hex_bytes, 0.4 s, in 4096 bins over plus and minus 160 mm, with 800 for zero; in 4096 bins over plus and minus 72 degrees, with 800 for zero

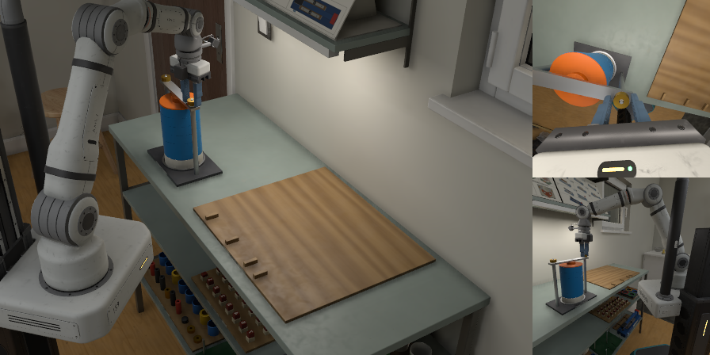R -203 840 1690, 0 100 1, 76 1 -65, 35. Base. Camera 1099, 0 54 84, 100 0 0

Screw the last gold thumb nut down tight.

8037FB7FD7F97FB801FB9800800800
